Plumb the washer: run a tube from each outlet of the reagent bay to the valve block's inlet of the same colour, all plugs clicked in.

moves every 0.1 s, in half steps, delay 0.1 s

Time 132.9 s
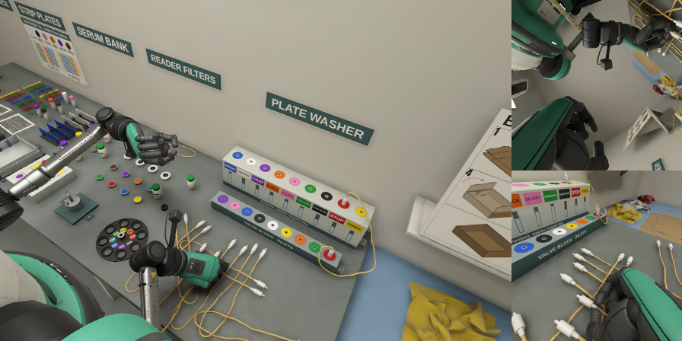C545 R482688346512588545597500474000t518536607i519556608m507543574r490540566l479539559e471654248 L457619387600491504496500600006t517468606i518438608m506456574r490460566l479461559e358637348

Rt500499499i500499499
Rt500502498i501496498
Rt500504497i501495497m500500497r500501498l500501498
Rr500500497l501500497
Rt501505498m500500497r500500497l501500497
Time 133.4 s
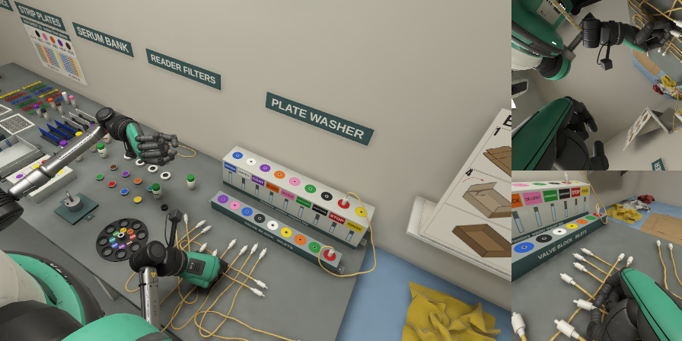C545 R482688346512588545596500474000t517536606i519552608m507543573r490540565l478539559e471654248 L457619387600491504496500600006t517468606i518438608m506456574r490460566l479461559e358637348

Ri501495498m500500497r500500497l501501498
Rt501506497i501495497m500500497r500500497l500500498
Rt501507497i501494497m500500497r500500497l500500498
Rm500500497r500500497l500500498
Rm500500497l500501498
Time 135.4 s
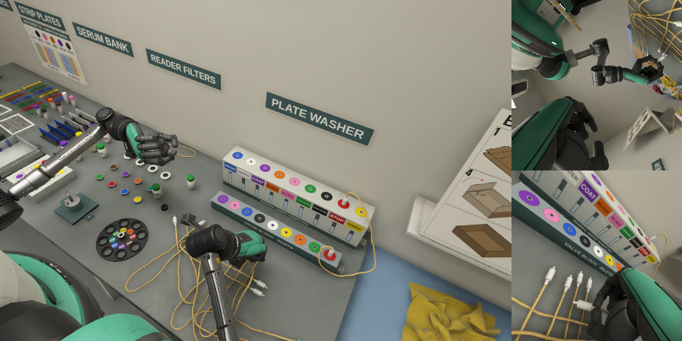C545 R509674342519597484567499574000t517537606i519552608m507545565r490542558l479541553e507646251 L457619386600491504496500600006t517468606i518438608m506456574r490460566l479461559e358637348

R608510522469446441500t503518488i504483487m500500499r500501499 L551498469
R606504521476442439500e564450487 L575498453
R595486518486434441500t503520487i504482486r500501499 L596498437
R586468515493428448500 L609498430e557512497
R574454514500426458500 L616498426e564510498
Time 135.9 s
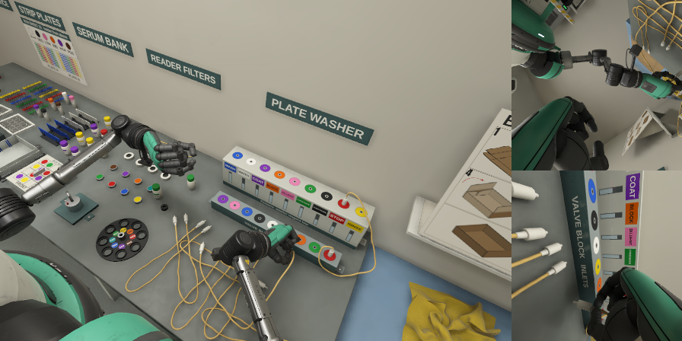C545 R539673347574566485520499598000t517537606i519552608m507545564r490543557l478542552e524633250 L473619377600491504496500600006t517468606i518438608m506456574r490460566l479461559e366640347

R564452515504430465500 L614498427
R555468521507446473500 L603500433
R545488525507466482500 L587498443
R531502523504484490500 L562500460500500503500
R518506515503494494500 L538500476
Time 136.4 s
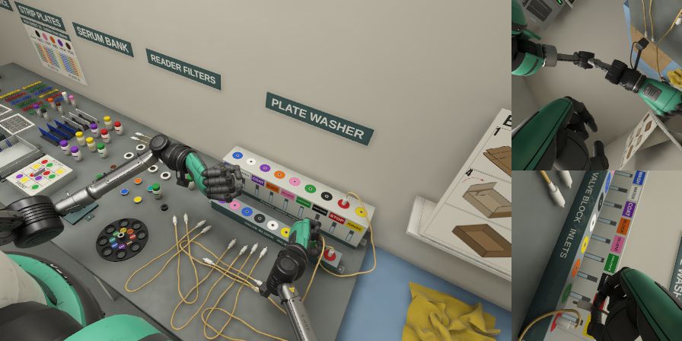C545 R557663354587541528469500595000t517537607i519552608m507545564r490543557l478542552e535618238 L501619360599491504496500600006t517468606i518438608m506456574r490460566l479461559e383642345

R506504508 L516500490
hold
R497500500 L500500500
L500500500
R499502501501500499500
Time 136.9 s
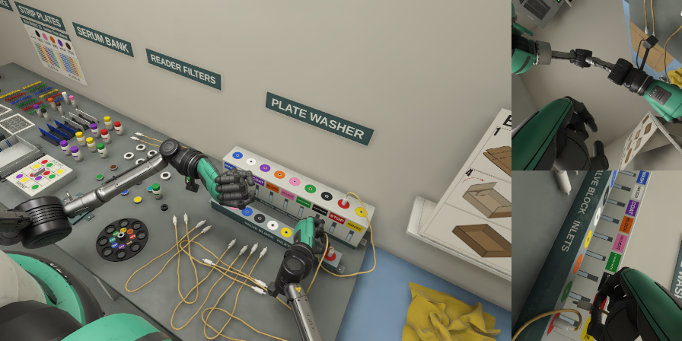C545 R559664356587538531466500594000t517537607i519552608m507545564r490543557l478542552e535619239 L506619357600492504496500600006t517468606i518438608m506456574r490460566l479461559e387642345

R499504510506500497500
R497506517510500496500
R497508514511500497500
R499508507508500497500
R499504501
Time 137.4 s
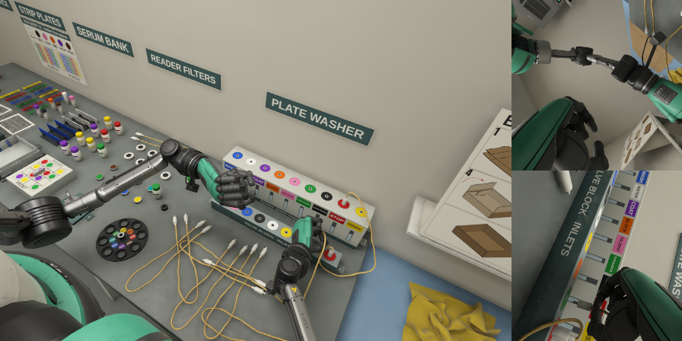C545 R559666359588534533466495594000t517537607i519552608m507545564r490543557l478542552e532623240 L506619357600492504496500600006t517468606i518438608m506456574r490460566l479461559e387642345

hold
hold
R493494490493500513500
R487490482487500527500
R489490483487498527500
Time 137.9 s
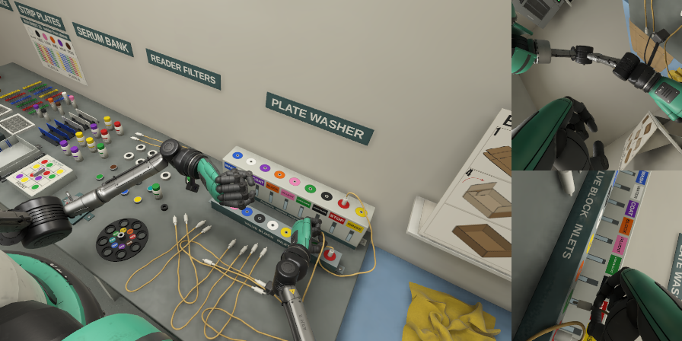C545 R558665358586539533467495594000t517537607i519552608m507545564r490543557l478542552e534620239 L506619357600492504496500600006t517468606i518438608m506456574r490460566l479461559e387642345

R494496489490498518500
R497504494
R499510499
R497512500
R500508500
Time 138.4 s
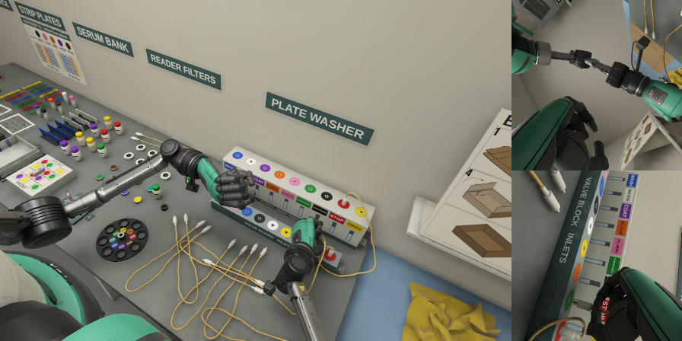C545 R556666356581550531467496594000t517537607i519552608m507545564r490543557l478542552e535617238 L506619357600492504496500600006t517468606i518438608m506456574r490460566l479461559e387642345

R500508500
R499508499
R499508499
R497510497499500501500
R497512497
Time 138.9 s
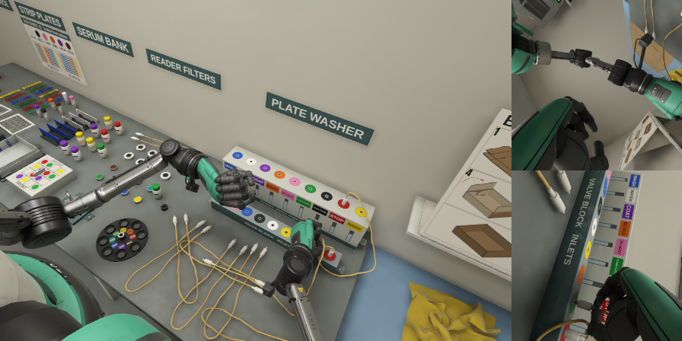C545 R556668356581550531467496594000t517537606i519552608m507545564r490543557l478542552e535618238 L506619357600492504496500600006t517468606i518438608m506456574r490460566l479461559e387642345

R497514497
R497514497
hold
hold
hold
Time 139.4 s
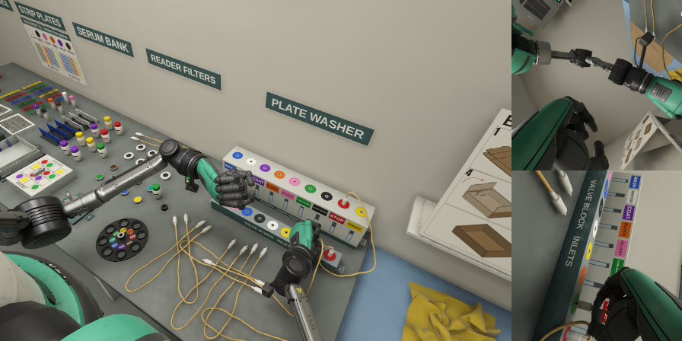C545 R556669356581550531466496594000t517537606i519552609m507545564r490543557l478542552e535619238 L506619357600492504496500600006t517468606i518438608m506456574r490460566l479461559e387642345

R500516497
R503522497
R504524496
R503528494
R503532494
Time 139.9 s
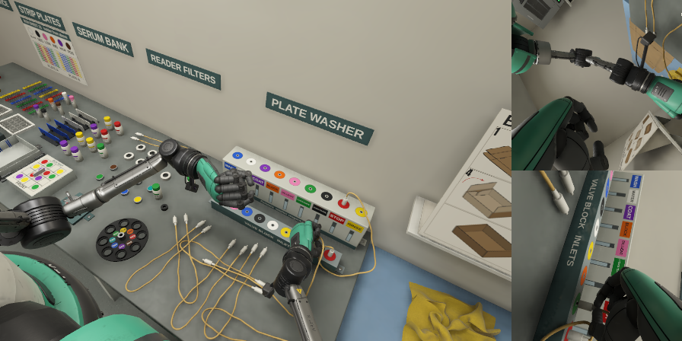C545 R556669356581550531466496594000t516538606i519552608m507545564r490543557l478542552e534619239 L506619357600492504496500600006t517468606i518438608m506456574r490460566l479461559e387642345

R503532494
R503528494
hold
hold
hold
R501516499
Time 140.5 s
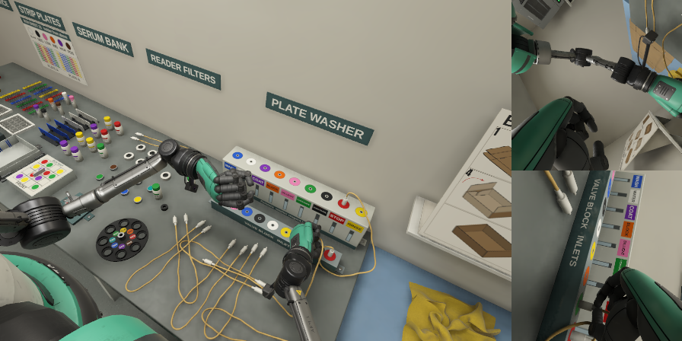C545 R556670356581550531466495594000t516538606i519553608m507545564r490543557l478542552e534620239 L505619357600492504496500600006t517468606i518438608m506456574r490460566l479461559e387642345

R500506503
R500498506
R499494507
hold
R499494504
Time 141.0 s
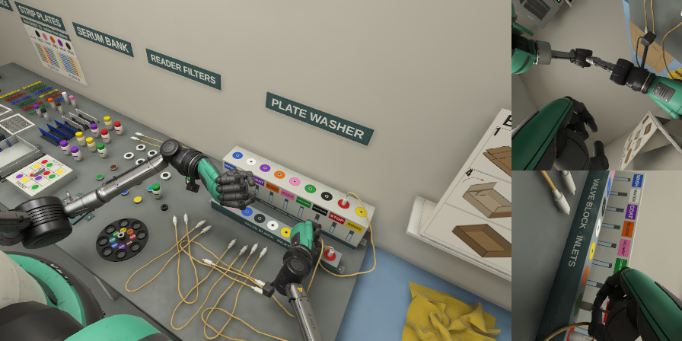C545 R556670356580551530467497594000t516537606i519552609m507545564r490543557l478542552e534620239 L506619357600492504496500600006t517468606i518438608m506456574r490460566l479461559e387642345

hold
hold
R497494503m500500499r500500499l500500499 L486500509
R494494503t503514491i503488490m499500502r500499501l500499501 L470500518
Rt502503497i500500496m499500506r500498504l501499504 L444500534499500499500e459498507
R493494501t501495501i499509499m500497508r500499506l500499505 L420502550e443498509
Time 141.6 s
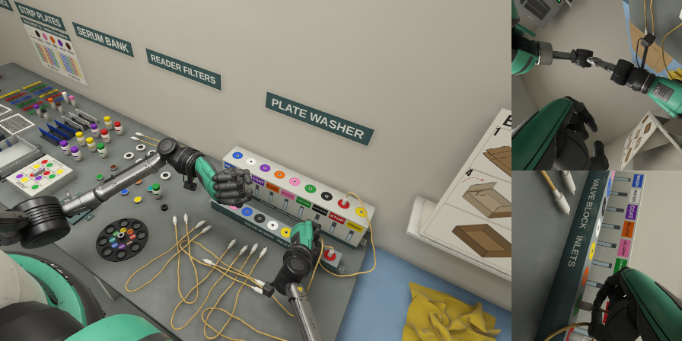C545 R556670356581551530467497594000t516537607i519552608m506545564r490542557l478541552e534620239 L502619359600492504496500600006t517468606i518438608m506456574r490460566l479461559e382642345

R492494500t501494501i499511500m500499508r500499504l500499504e503496503 L398502563e434496507
R492498500t500494501e503496503 L386502570e429494506
R490498499497500497500t500497500i499503501m500500502r500500502l500500502 L383500573e431488507
R480498494493502499500t500500499m500500501r500500502 L386502573e436484507
R462496487493504504500r500500502l501500502 L394502567e446484506
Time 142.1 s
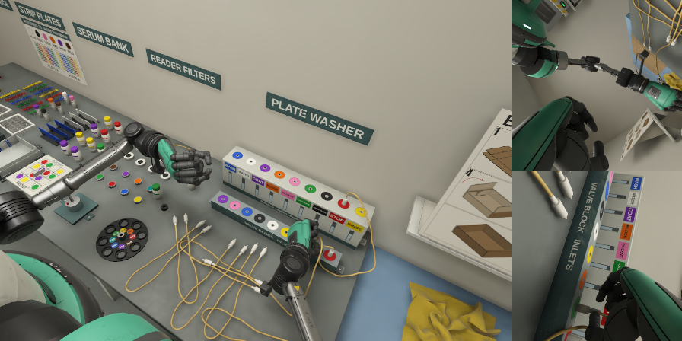C545 R554669356581550530466497594007t517531607i518563608m506543573r490541563l478540557e535619240 L477619374600492504496500600006t517468606i518438608m506456574r490460566l479461559e368640347

R443494483496508513500m500501501r500500502 L407500557500500497500e458484506
R425494482492518531500 L434500541e475490503
R408492485487528550500r500499501l500499501 L459500527e493498499
R398492486488536564500r500499501 L482500513e503502497
R394494485489540574500
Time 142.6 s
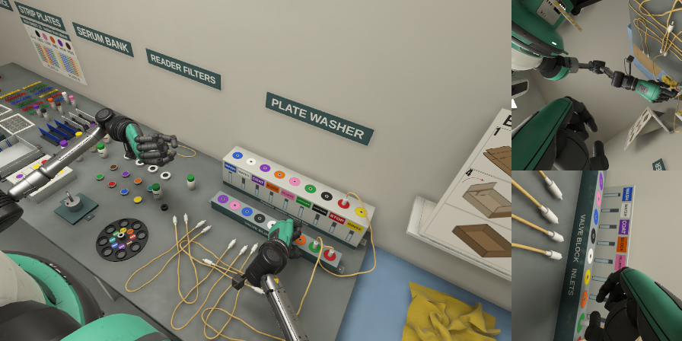C545 R534669352568572513482498598006t517532606i518563608m506544574r490541566l478539559e533622243 L456619387599491504496500600006t517468606i518438608m506456574r490460566l479461559e358638347

R392494486495542579500 L500500500
R391496485500542579500
R397500485506540576500
R407510486512538571500
R422528488513530564500
